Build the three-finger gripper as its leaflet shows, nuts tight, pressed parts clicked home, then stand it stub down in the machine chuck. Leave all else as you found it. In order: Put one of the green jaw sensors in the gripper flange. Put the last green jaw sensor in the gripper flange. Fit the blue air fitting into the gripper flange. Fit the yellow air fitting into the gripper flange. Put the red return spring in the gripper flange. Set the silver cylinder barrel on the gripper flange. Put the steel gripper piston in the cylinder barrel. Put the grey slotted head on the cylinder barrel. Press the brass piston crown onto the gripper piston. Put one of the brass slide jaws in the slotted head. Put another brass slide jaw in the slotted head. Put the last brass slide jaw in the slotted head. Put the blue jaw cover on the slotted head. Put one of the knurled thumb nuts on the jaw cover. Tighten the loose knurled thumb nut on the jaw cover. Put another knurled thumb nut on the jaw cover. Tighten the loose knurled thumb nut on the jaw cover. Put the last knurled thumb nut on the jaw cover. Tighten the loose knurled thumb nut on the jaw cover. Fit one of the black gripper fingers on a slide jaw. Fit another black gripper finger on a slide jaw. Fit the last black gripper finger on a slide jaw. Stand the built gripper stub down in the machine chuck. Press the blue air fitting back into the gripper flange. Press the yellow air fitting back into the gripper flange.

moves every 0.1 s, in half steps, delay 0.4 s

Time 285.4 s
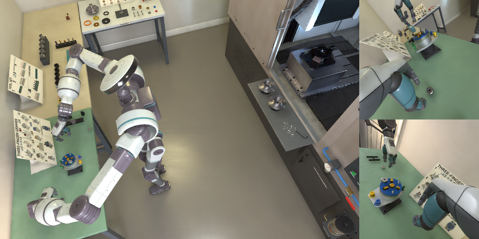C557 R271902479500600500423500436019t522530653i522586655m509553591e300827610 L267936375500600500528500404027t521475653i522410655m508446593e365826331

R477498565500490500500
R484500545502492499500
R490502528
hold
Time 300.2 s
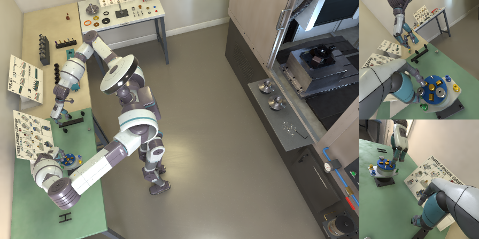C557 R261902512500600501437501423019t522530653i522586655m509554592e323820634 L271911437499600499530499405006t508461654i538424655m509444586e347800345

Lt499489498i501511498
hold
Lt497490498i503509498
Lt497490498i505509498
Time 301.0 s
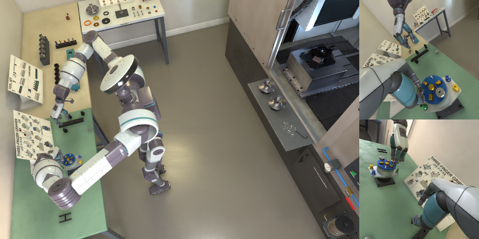C557 R261902512500600501437501423019t522530653i522586655m509554592e323820634 L271911437499600499530499405009t520464653i524424655m509444586e347800344

Lt499486498i502511497
Lt496496500i503503500
Lt496499500i504500500
Lt496501500i505498500
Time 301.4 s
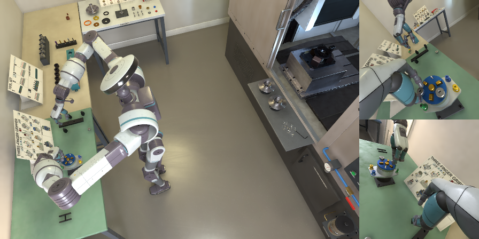C557 R261902512500600501437501423019t522530653i522586655m509554592e323820634 L271911437499600499530499405005t512461654i533427655m509444586e347800344

Lt499504500i501495500
Lt506507500i495492500
Lt513509500i487491500
Lt516508499i485493500
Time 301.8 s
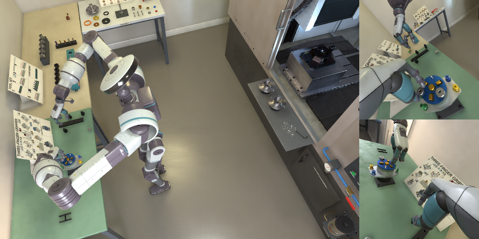C557 R261902512500600501437501423019t522530653i522586655m509554592e323820634 L271911437499600499530499405000t506457654i539430655m509444586e347800345

Lt512503499i489498500
Lt507496499i495505499
Lt503490499i499510499
Lt501489498i500511498
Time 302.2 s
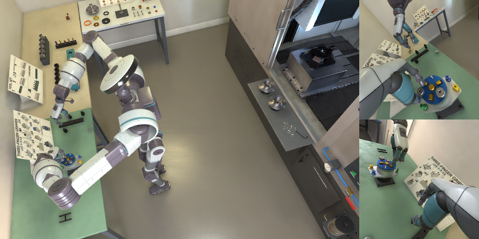C557 R261902512500600501437501423019t522530653i522586655m509554592e323820634 L271911437499600499530499405010t510463654i535422655m509444586e347800345

Lt498490498i501509498
Li503509498
Lt496490498i504509498
Lt496489498i505509498
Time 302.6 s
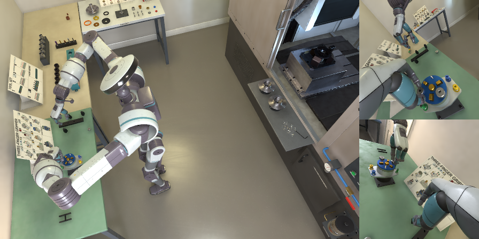C557 R261902512500600501437501423019t522530653i522586655m509554592e323820634 L271911437499600499530499405011t522465653i524423654m509444586e347800345

Lt496488498i506510497
Lt496487498i505511497
Lt497486499i504511498
Lt498486499i502511498
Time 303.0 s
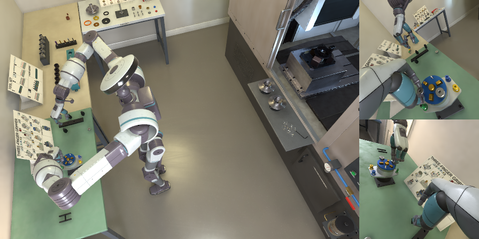C557 R261902512500600501437501423019t522530653i522586655m509554592e323820634 L271911437499600499530499405009t519464653i526424655m509444586e347800344

Li501511498
Lt496497499i504501499
Lt495500500i505498500
Lt497502500i503496500
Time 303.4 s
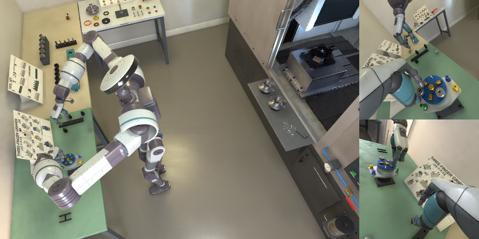C557 R261902512500600501437501423019t522530653i522586655m509554592e323820634 L271911437499600499530499405004t511460653i534428655m509444586e347800344

Lt503506500i497493500
Lt511509500i490491500
Lt516509500i485492500
Lt514505499i487496500
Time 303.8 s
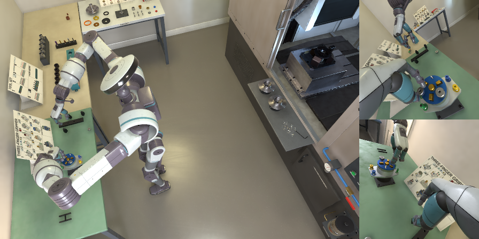C557 R261902512500600501437501423019t522530653i522586655m509554592e323821634 L271911437499600499530499405000t505457653i540430654m509444586e347800345

Lt508499499i492502499
Lt504492499i498508499
Lt502489498i501511498
Lt499490498i501510498
